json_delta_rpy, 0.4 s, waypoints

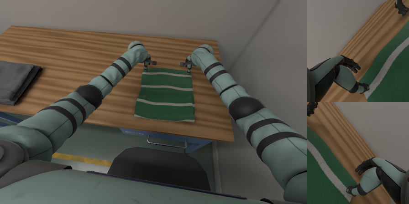R 670 -110 834, -1 0 -100, 99 11 -1, 44, tips 12 11 105, 18 68 105, 3 68 105. L 657 131 836, -1 0 -100, -100 5 1, 43, tips 13 -12 105, 18 -68 106, 3 -68 105. Base. Head 8 55. Camera 114 10 1383, 48 8 -87, 14 -99 -1

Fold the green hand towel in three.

{"right": {"position": {"x": 1.5, "y": 0.2, "z": -18.7}, "rotation": {"roll": 0.0, "pitch": -0.5, "yaw": 0.0}, "thumb": {"thumb_x": 0.2, "thumb_y": -0.4, "thumb_z": 0.0}, "index": {"index_x": 0.0, "index_y": 0.2, "index_z": 0.0}, "middle": {"middle_x": 0.0, "middle_y": 0.1, "middle_z": 0.0}}, "left": {"position": {"x": 1.3, "y": -0.4, "z": -19.1}, "rotation": {"roll": 0.1, "pitch": -0.6, "yaw": -0.3}, "thumb": {"thumb_x": -0.3, "thumb_y": -0.6, "thumb_z": 0.0}, "index": {"index_x": 0.0, "index_y": -0.2, "index_z": 0.0}, "middle": {"middle_x": 0.0, "middle_y": 0.5, "middle_z": 0.0}}}
